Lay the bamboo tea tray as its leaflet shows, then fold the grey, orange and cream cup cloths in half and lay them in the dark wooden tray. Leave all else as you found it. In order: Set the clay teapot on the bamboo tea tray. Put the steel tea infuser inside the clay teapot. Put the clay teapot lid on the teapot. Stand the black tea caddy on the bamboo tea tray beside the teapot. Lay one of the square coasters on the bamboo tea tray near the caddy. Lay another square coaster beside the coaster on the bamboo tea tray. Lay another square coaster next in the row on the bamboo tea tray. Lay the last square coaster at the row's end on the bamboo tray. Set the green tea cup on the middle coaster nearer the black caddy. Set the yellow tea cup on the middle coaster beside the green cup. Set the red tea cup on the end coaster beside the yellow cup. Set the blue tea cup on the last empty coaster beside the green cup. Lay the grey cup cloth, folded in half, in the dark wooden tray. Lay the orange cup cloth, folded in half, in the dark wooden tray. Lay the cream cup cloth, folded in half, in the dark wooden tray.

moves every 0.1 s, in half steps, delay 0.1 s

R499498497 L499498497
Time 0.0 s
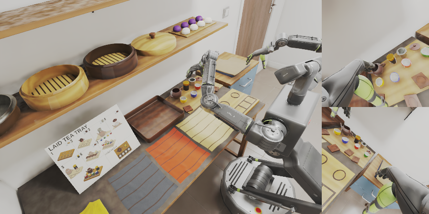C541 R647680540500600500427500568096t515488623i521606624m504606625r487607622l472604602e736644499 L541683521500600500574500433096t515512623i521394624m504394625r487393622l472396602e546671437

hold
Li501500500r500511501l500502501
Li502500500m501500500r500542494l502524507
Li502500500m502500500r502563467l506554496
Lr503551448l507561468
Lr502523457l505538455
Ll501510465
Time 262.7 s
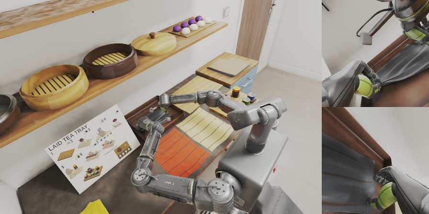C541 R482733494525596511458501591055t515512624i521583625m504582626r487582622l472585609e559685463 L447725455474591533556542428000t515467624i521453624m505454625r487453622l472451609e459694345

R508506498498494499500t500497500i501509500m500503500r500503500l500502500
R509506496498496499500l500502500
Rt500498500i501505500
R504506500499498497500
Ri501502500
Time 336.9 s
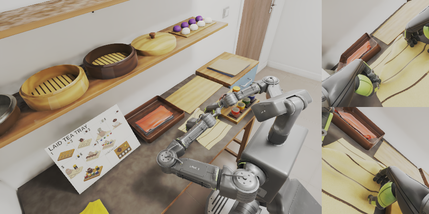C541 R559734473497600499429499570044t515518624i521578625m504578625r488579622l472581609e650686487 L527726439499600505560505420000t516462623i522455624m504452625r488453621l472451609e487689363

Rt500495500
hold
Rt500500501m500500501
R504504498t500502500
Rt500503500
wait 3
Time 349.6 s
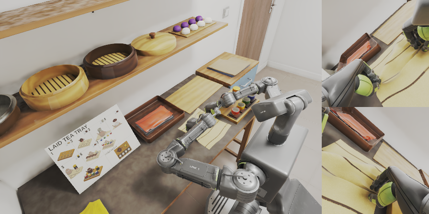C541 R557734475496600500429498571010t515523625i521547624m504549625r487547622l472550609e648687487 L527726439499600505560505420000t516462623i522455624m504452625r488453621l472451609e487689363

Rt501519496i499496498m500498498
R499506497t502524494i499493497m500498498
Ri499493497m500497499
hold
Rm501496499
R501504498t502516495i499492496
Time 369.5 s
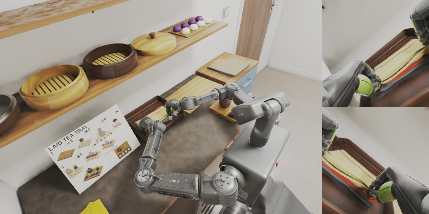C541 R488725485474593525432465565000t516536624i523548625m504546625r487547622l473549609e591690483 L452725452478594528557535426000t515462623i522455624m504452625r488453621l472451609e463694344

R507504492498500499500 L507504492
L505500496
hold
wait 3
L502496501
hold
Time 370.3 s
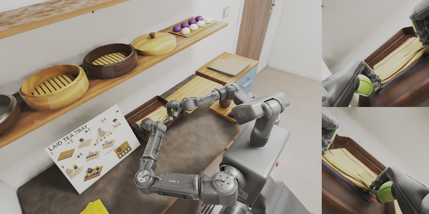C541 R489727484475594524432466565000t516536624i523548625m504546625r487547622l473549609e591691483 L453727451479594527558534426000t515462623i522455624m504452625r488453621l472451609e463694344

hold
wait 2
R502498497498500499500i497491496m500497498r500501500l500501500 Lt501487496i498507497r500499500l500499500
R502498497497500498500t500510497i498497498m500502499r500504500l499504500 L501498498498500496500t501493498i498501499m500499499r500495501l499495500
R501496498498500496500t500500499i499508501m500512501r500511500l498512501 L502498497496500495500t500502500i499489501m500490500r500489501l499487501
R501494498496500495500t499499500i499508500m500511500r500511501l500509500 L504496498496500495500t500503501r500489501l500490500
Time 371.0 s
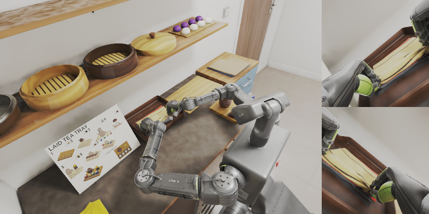C541 R489727484476595522432468566000t515538624i523550625m504548625r487549622l472551609e591690483 L453726451481595526558532425000t515462623i522453624m504450625r487450622l472448609e463694344

R504494498496500495500t500490501i499518501m500517500r500511500l500513500 L504496498496500495500t500510501i500485501m501485501r500486500l500489500
R504494498496500495500t500494501i499509500m500508500l500506500 L501494498495500497500t500506502i500490501m500493501r500493500l501494499
R501494498494500494500t500491501i499509500m500509500r500509499l500508500 L501494498493500496500t500509500i500489500m500492500r500492499l500492500
R501494498493498496500t500495500m500504500l501506500 L504494498494500494500t500505500i500494500m500496500l501494500
R502494497493500496500t500494500i500505500m500505500r500506500l501507500 L504494498494500494500t500505500i500494500m500495500r500495500l500494500
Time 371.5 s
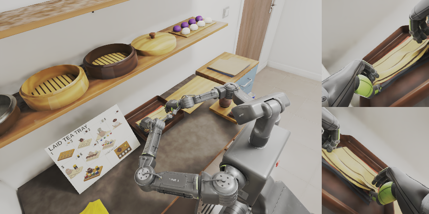C541 R489726483481597517430474567021t515529624i521565625m504565625r487565622l472566610e590689483 L454726451485597521559526424021t515471624i521435625m504435625r487435621l472433609e463692345

R503494499496500495500t500496500i500504500m500504500r500504500l500505500 L501492498494500494500t500504500i500496500m500496500r500496500l500495500
R501492498498500496500t500497500 L501490498l500497500
R503490499 L501490498498500499500
R504486498498500499500 L502488497
R503482499 L501484498
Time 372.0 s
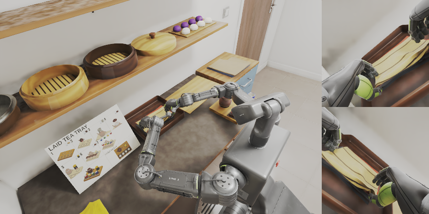C541 R490724483484598514429479568031t515524624i521570626m504570625r487570622l472572609e589688483 L454724451488598517560521423031t515476624i521430625m504430625r487430621l472428609e463691347

R501476498 L501478498
R501472498 L501472498
R501468498 L503466499
R501466498 L503464499
R501464498 L501466498e500476504
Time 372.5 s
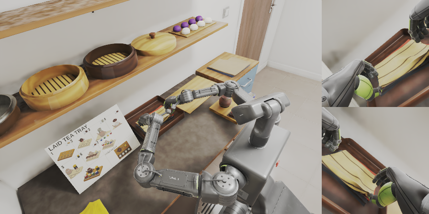C541 R490718483484598513429479568031t515524624i521570626m504570625r487570622l472572609e589685483 L454717451488598517560521423031t515476624i521430625m504430625r487430621l472428609e463688347

R501466498e497478498 L501466498
R501472498 L501470498
R501478498 L501478498
R501486498 L500486500
hold
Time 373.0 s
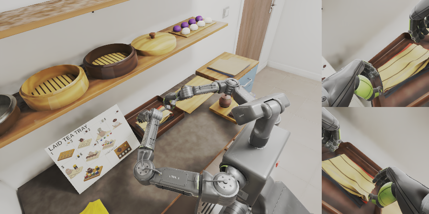C541 R490710483484598513429479568031t515524624i521570626m504570625r487570622l472572609e588680483 L454710450488598517560521423031t515476624i521430625m504430625r487430621l472428609e463683348

hold
hold
R497500505t500505500i500495500m500495500r500495500l500495500
R494506510498500499500
R490510513498500496500t500505500i500494500m500495500r500495500l500494500
R488512516498500496500t500504500i500494500m500495500r500495500l501494500
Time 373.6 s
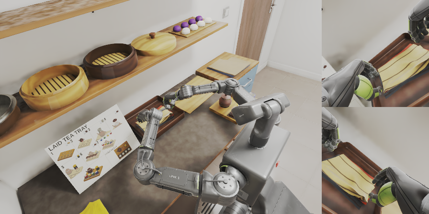C541 R489711484485598513429480568024t515527624i521566626m504567625r487566622l472569610e588681483 L454710451488598517560521423031t515476624i521430625m504430625r487430621l472428609e463683348

R484516521498500496500t500504500i500494500m500495500r500495500l501494500
R482520527495500497500t500504500i500494500m500495500r500495500l500494500
R480522528495500497500t500504500i500494500m500495500r500495500l500494500
R480524528496500495500t500504500i500494500m500495500r500495500l500494500
R482526524496500495500t500504500i500494500m500495500r500495500l500494500
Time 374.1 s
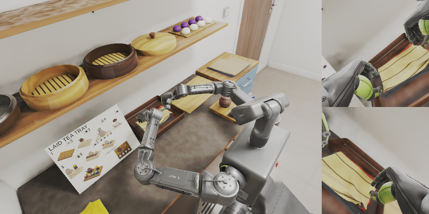C541 R484717490489599509429486569010t515533624i521558626m504559625r487559622l472559610e584683481 L454710451488598517560521423031t515476624i521430625m504430625r487430621l472428609e463683348

R486528520t500504500i500494500m500495500r500495500
R490526513500500500500t500505500m500495500r500495500
R493524508t500505500m500496500
R497518505t500505500l500499500
R500512504t500504498i500499499m500499499
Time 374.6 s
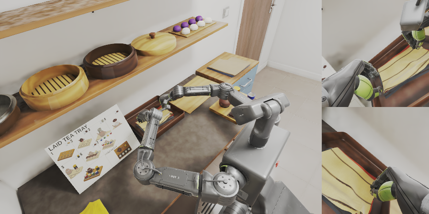C541 R481725495491599506428489569000t515539625i521550625m504552625r487552622l472554610e580686479 L454710451488598517560521423031t515476624i521430625m504430625r487430621l472428609e463683348

R499506502t500505498m500498499
hold
Rt501506499i500499500
hold
hold
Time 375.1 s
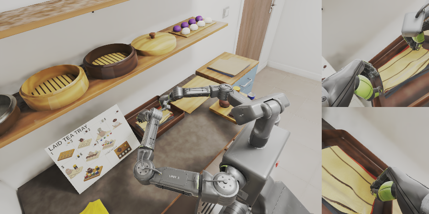C541 R480727496491599507428489569000t514539624i521549625m504549625r487551622l472553610e580688479 L454710451488598517560521423031t515476624i521430625m504430625r487430621l472428609e463683348

R503500499t501504499
R503508499t501503499i500498499
R501512498
R501510498
R501504498
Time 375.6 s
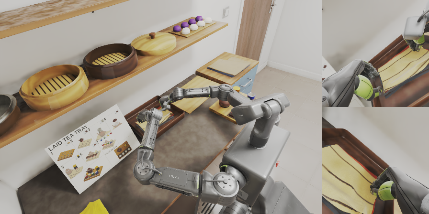C541 R480729496491599507428489569000t514540625i521549625m504549625r487551622l472553610e580689479 L454710451488598517560521423031t515476624i521430625m504430625r487430621l472428609e463683348

R503502499t501504499
Rt501503499i500501500
R500500500
R500500500
R501502498t501504498
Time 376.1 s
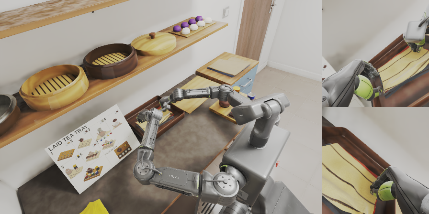C541 R480730496491599507428489569000t514539625i521549625m504549625r487551622l472553610e580689479 L454710451488598517560521423031t515476624i521430625m504430625r487430621l472428609e463683348

hold
Rt501505498
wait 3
R504500498
R506500494
R507502492
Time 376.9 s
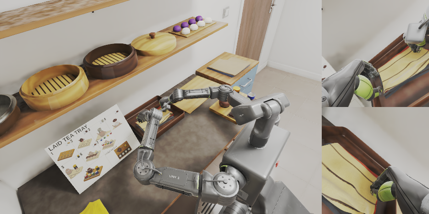C541 R480731496491599507428489569000t514539624i521549625m504549625r487551622l472553610e580690479 L454710451488598517560521423031t515476624i521430625m504430625r487430621l472428609e463683348

R507502492t500505499
R507502492t501508498i500495498m500499500r500496500l500496500
R507500492t502514495i499492497m500497499
R508500493t503518493i499490496m500496498
R506500494t503518493
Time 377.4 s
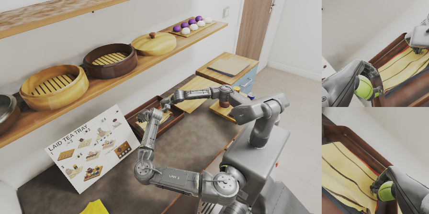C541 R482732494491599507428489569000t514540624i521547625m504549625r487548622l472550610e581690480 L454710451488598517560521423031t515476624i521430625m504430625r487430621l472428609e463683348

R502502497i498490496
hold
hold
R504498498
Rm501498499
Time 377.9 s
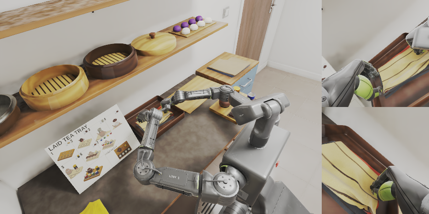C541 R482732494491599507428489569000t513543623i521548625m503548624r487547622l472549610e582691480 L454710451488598517560521423031t515476624i521430625m504430625r487430621l472428609e463683348

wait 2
R500500500
hold
R501500498
R501502498
R504502498
R505500496
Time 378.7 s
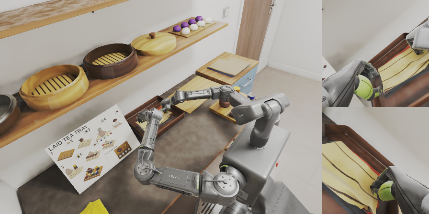C541 R482732494491599507428489569000t513543623i521548625m504548624r487547622l472549610e582691480 L454710451488598517560521423031t515476624i521430625m504430625r487430621l472428609e463683348

R506502494
R507502492
R508502491
R509502492
R509502492
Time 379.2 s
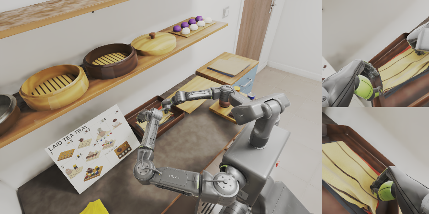C541 R483732492491599507428489569000t513543623i521549625m504548624r487547622l472549610e583691480 L454710451488598517560521423031t515476624i521430625m504430625r487430621l472428609e463683348

R507504492
R507504492
R507502492498500499500
R506502494
R505504496
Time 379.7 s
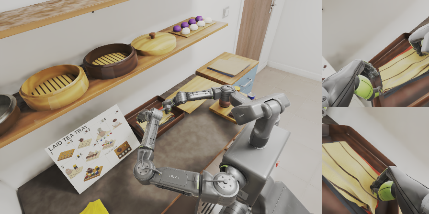C541 R485732491491599507428489569000t513543623i521549625m504548624r487547622l472549610e584691481 L454710451488598517560521423031t515476624i521430625m504430625r487430621l472428609e463683348

hold
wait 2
R501502498
R500502500
R499502502
R495502504
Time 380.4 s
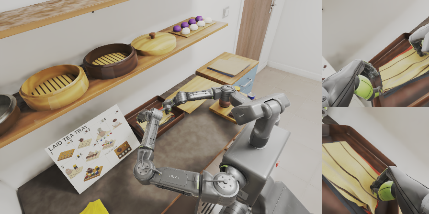C541 R485732491491599506428489569000t514543623i521549625m504548624r487547622l472549610e584691481 L454710450488598517560521423031t515476624i521430625m504430625r487430621l472428609e463683348

R494502506
R493502508
R493500508
R493500508
R493500508
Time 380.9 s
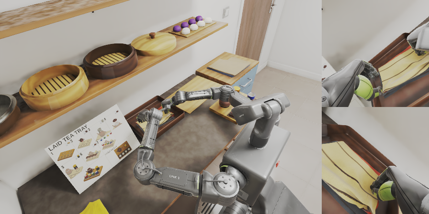C541 R483732492491599506428489569000t514543623i521549625m504548624r487547622l472549610e583691480 L454710450488598517560521423031t515476624i521430625m504430625r487430621l472428609e463683348

R493500508
R492500509
R493500508
R494500506
R494500506
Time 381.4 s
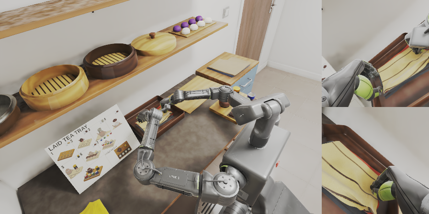C541 R481732495491599506428490569000t514543623i521549625m504548624r487547622l472549610e581691479 L454710451488598517560521423031t515476624i521430625m504430625r487430621l472428609e463683348

R497500505
hold
R500500500
hold
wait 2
R501494498
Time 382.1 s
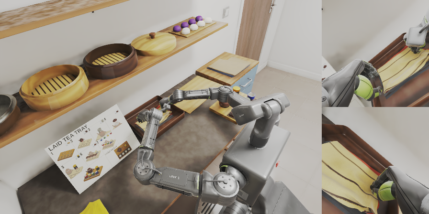C541 R480732496491599506428490569000t514543623i521549625m504548624r487547622l472549610e580691479 L454710451488598517560521423031t515476624i521430625m504430625r487430621l472428609e463683348

R503490499
R503484499
R501480498
R501478498
R501478498
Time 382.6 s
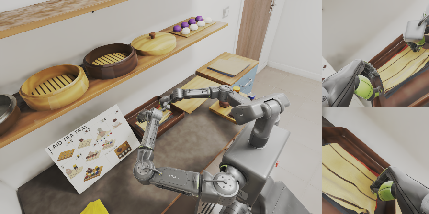C541 R480729496491599506428490569000t514543623i521549625m504548624r487547622l472549610e580690479 L454710451488598517560521423031t515476624i521430625m504430625r487430621l472428609e463683348

R500480500
R500482500i499492496r500504500l500504500
hold
Rt503512496i499494497m500498499
Rt501502499i500498499m500501500
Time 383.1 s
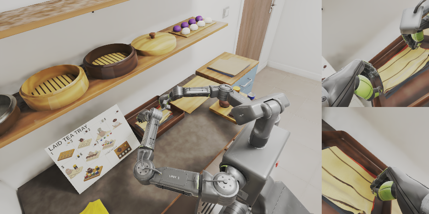C541 R480726496491599506428490569000t514544623i521550625m504549624r487550622l472552610e579688479 L454710451488598517560521423031t515476624i521430625m504430625r487430621l472428609e463683348

Rt501500500i500499500
R504498498
R505502496
R508506493
R510508490
R513508489
